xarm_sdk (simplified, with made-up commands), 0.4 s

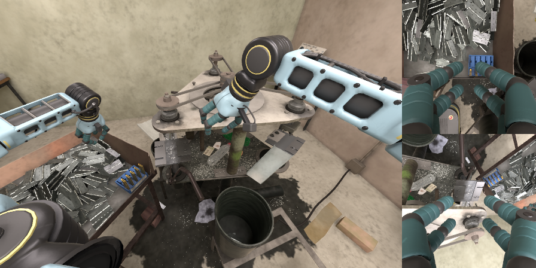R 464 181 572, 9 44 -89, -79 58 21, 39, tips 19 -28 131, 19 28 131, -19 28 131, -19 -28 131. L 339 655 422, 1 42 -91, 100 -2 0, 15, tips 19 16 131, 19 -16 131, -19 -16 131, -19 16 131. Base. Head 29 40. Camera 128 44 844, 67 36 -65, 48 -88 0
right.set_servo_cartesian([464.1, 180.8, 572.0, 166.8, 23.3, -131.7])
right.set_gripper_position(300)
right.move_thumb(18.6, -28.0, 131.1)
right.move_index(18.6, 27.7, 131.1)
right.move_middle(-18.6, 27.7, 131.1)
right.move_ring(-18.6, -27.7, 131.1)
left.set_servo_cartesian([338.9, 655.4, 421.9, -179.9, -24.7, 88.7])
left.set_gripper_position(114)
left.move_thumb(18.6, 15.7, 130.9)
left.move_index(18.6, -15.5, 130.6)
left.move_middle(-18.6, -15.6, 130.7)
left.move_ring(-18.6, 15.6, 130.8)
base.move(0.0, 0.0, 0.0)
head.move(28.6, 40.2)

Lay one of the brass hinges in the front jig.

right.set_servo_cartesian([464.1, 180.3, 560.1, 166.8, 23.3, -131.7])
right.set_gripper_position(303)
right.move_thumb(18.6, -27.9, 131.2)
right.move_index(18.6, 28.2, 131.3)
right.move_middle(-18.6, 28.2, 131.3)
right.move_ring(-18.6, -28.2, 131.3)
left.set_servo_cartesian([338.2, 655.6, 410.6, -179.9, -24.7, 88.7])
left.set_gripper_position(117)
left.move_thumb(18.6, 15.9, 131.0)
left.move_index(18.6, -15.8, 130.7)
left.move_middle(-18.6, -15.8, 130.7)
left.move_ring(-18.6, 15.8, 130.9)
base.move(-0.2, 0.0, 0.0)
